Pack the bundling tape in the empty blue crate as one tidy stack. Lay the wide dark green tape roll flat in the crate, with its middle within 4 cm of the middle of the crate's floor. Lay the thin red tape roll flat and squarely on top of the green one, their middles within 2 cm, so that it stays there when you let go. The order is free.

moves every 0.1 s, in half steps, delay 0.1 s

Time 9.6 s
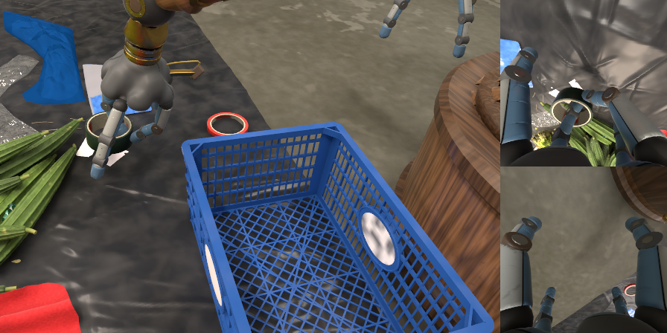C541 R606589481500600500406500467195t500390679i609500679m500609679r391500679e685510414 L451628417479597507593522470000t500509677i616500677m500490677r384500677e547504377

Le505498515
hold
Le505500515
hold
Le503498518
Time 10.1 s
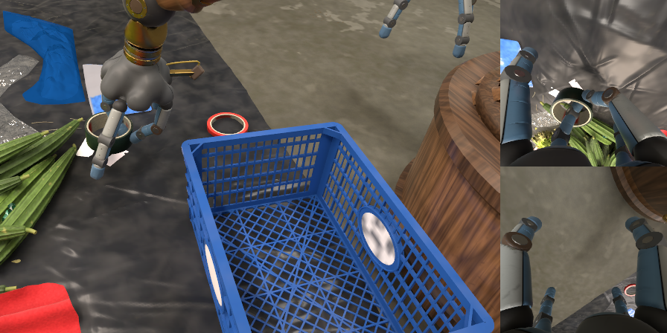C541 R606589481500600500406500467195t500390679i609500679m500609679r391500679e685510414 L451628417479597507593522470000t500509677i616500677m500490677r384500677e548504380

hold
Le503496518
hold
Le502498518
Le503496522
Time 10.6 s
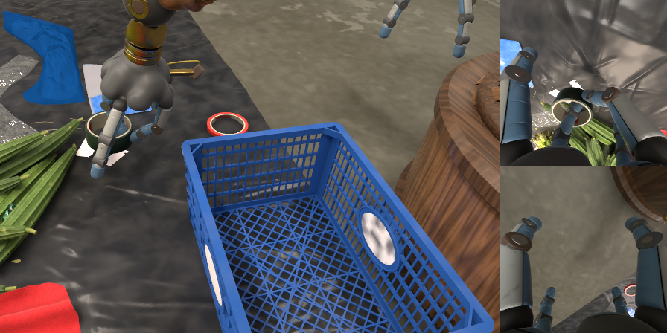C541 R606589481500600500406500467195t500390679i609500679m500609679r391500679e685510414 L451628417479597507593522470000t500509677i616500677m500490677r384500677e550504384

hold
Le502496518
hold
Le500496521
L499494498e503496522
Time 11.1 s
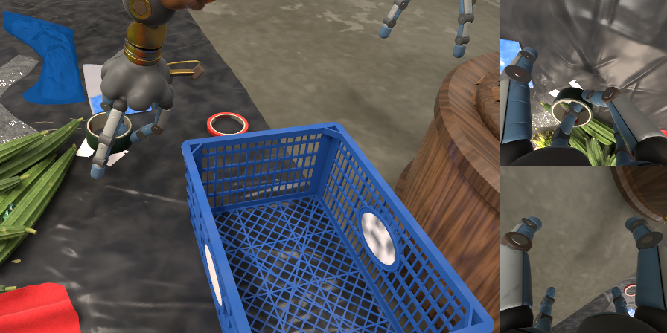C541 R606589481500600500406500467195t500390679i609500679m500609679r391500679e685510414 L451628417479597507593522470000t500509677i616500677m500490677r384500677e551503389

L508476493498496501500e523506501
L518454484498492501500e549520474
L531436472500486500500
L543428457501480497500
L550426447501476497500
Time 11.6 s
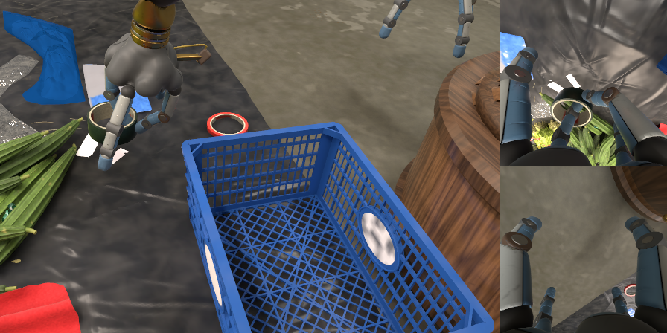C541 R606589481500600500406500467195t500390679i609500679m500609679r391500679e685510414 L457615410478598504596522481000t500509677i616500677m500490677r384500677e566508380

L554426444501476497500
L556428445501476497500
L558432444501474496500
L563438441501472496500
L568446437501472496500
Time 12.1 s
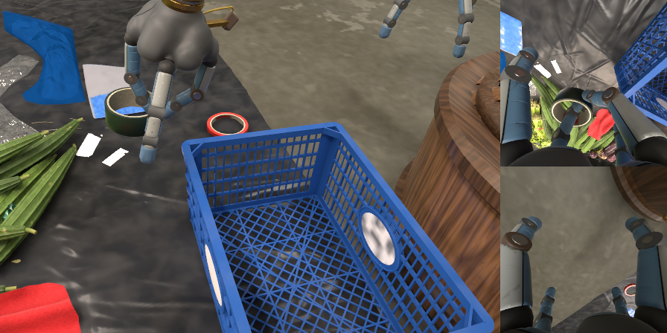C541 R606589481500600500406500467195t500390679i609500679m500609679r391500679e685510414 L473595394479598499598521505000t500509677i616500677m500490677r384500677e581511353

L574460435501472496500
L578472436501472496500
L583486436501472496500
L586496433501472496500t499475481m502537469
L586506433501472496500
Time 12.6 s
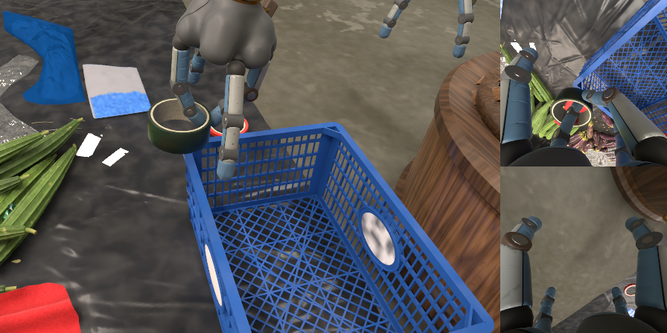C541 R606589481500600500406500467195t500390679i609500679m500609679r391500679e685510414 L494588376482598495593519531000t500509677i616500677m500490677r384500677e597505329

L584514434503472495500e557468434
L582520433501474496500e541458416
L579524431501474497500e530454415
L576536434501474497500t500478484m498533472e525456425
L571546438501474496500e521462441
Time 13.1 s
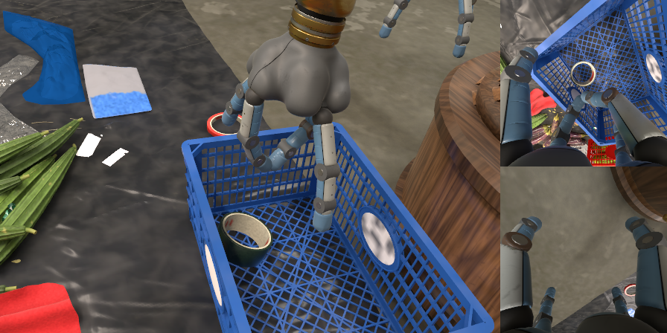C541 R606589481500600500406500467195t500390679i609500679m500609679r391500679e685510414 L517595358486599491582516555000t500506675i616500677m502494675r384500677e609494308

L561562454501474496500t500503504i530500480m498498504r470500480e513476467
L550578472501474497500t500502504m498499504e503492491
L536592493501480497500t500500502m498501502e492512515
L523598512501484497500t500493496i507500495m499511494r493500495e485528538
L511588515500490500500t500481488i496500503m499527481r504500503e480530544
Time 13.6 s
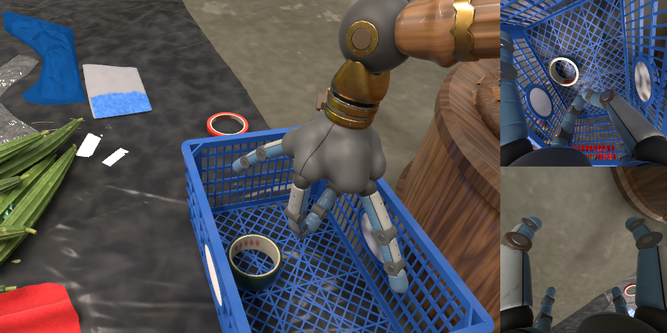C541 R606589481500600500406500467195t500390679i609500679m500609679r391500679e685510414 L529618352491599490568513572000t500508679i645500658m501492679r355500658e608494309

L504546507t500483489i492500506m499525483r508500506
L501510502t500490494i492500506m499515490r508500506
L500496500502500499500t500498498i492500506m499505497r508500506
Lt500499499i492500505m499503498r508500505
L500498500t500499499i492500505r508500505
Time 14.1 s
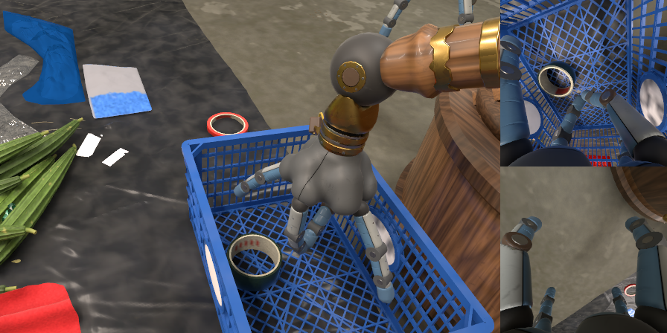C541 R606589481500600500406500467195t500390679i609500679m500609679r391500679e685510414 L529625353491599490567513573000t500508678i633500667m500493679r367500667e606496312

L500498500i494500504m500503498r506500504
L498496494500508500500t500502499i500500501m500499498r500500501
L496492487501518497500t500511500i509500494m500489500r491500494
L495488483501526497500t500517500i515500489m500481501r485500489
L494486481501532496500t500516501i515500489m500481502r485500489
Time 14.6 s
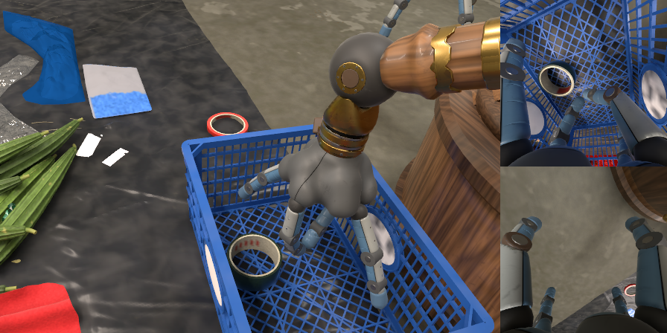C541 R606589481500600500406500467195t500390679i609500679m500609679r391500679e685510414 L529623351492599491576512564016t500519678i637500665m500484678r363500665e605494308

L490486480503534495500m500488501
L489488485503536495500
L490490487501536496500m500499500e462480459
L491492492503536497500e459480462
L490494495503534497500t500499500e459482469
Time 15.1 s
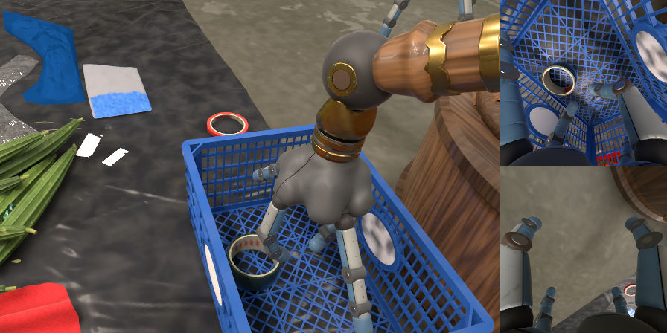C541 R606589481500600500406500467195t500390679i609500679m500609679r391500679e685510414 L526620347494600496594507534036t500528679i646500658m501472679r354500658e595489297

L491496497501534496500m499501500
L490498501503536495500
L489500504503536495500m500501500
L490502507501536496500
L492500513503534495500
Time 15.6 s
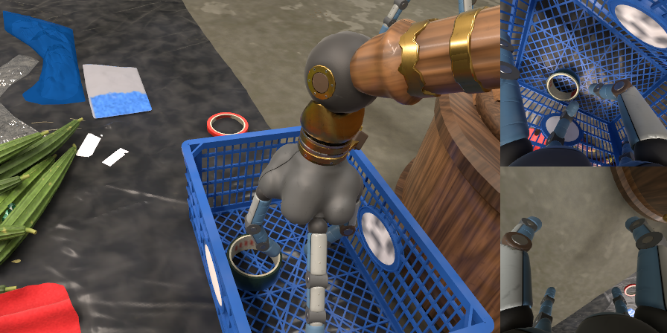C541 R606589481500600500406500467195t500390679i609500679m500609679r391500679e685510414 L523621348497600498600503499035t500527679i646500658m500473679r354500658e583486292

L490502516503530497500
L490504516501526497500
L495514512501518497500
L497522509501512497500
L499518504
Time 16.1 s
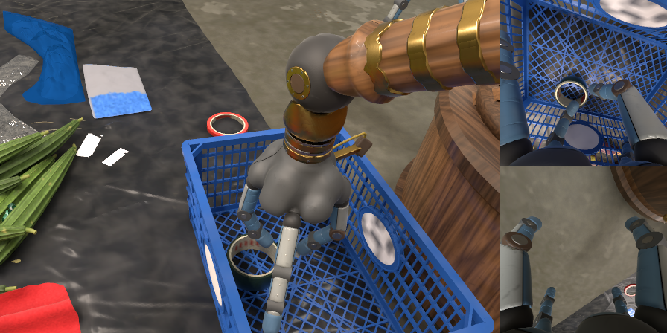C541 R606589481500600500406500467195t500390679i609500679m500609679r391500679e685510414 L521624351501600500597499478034t500527679i646500658m500473679r354500658e573486293

hold
hold
hold
hold
L498520501501500502500e493506511
L498540501e488516523
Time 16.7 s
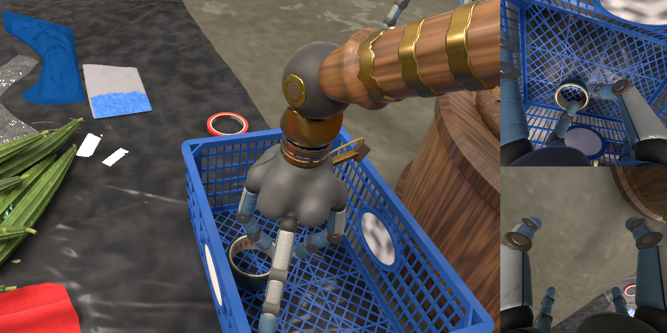C541 R606589481500600500406500467195t500390679i609500679m500609679r391500679e685510414 L521627352500600500597500477034t500527679i646500658m500473679r354500658e572487294

L501544502e492520528
L501538502499500503500e496518526
L500530500
L500520500
L500510500
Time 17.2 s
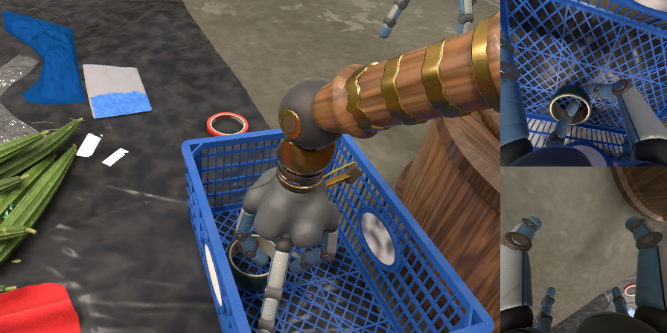C541 R606589481500600500406500467195t500390679i609500679m500609679r391500679e685510414 L521637352499600500597501477034t500527679i646500658m500473679r354500658e571491300

hold
hold
hold
Lt500495500m500505500
hold
Lt500495500m500505500
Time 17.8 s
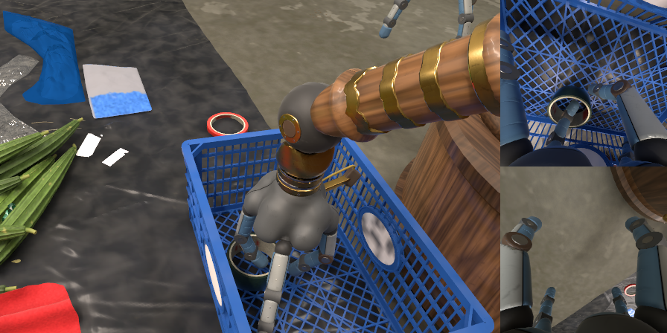C541 R606589481500600500406500467195t500390679i609500679m500609679r391500679e685510414 L521637352499600500597501477027t500523679i646500658m500476679r354500658e571491301

Lt500495500m500506500
Lt500495500m500505500
Lt500495500m500506500
Lt500495500m500506500
Lt500495500m500506500
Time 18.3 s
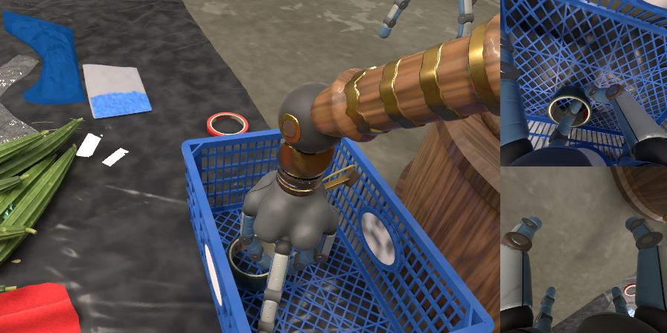C541 R606589481500600500406500467195t500390679i609500679m500609679r391500679e685510414 L521637352499600500597501477012t500516679i646500658m500484680r354500658e571491301

Lt500495500m500506499
Lt500495500m500507499
Lt500494500m500506500
Lt500494496i499500501m500509494r501500501
Lt500483488i495500504m500525482r505500504
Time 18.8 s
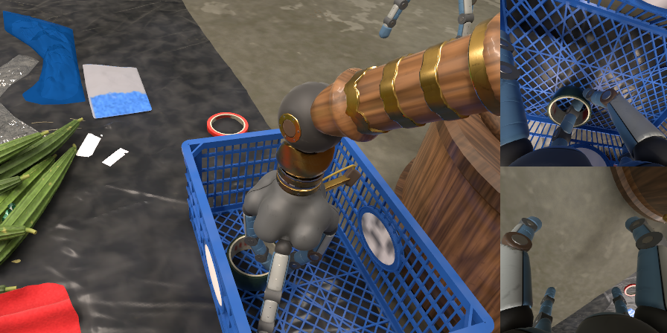C541 R606589481500600500406500467195t500390679i609500679m500609679r391500679e685510414 L521637352499600500597501477002t500511680i646500658m500489681r354500658e571491301

Lt500474479i493500506m500538467r507500506
Lt500473479i492500506m500540466r508500506
Lt500473480i492500506r508500506
Li492500506r508500506
Li492500505r508500505
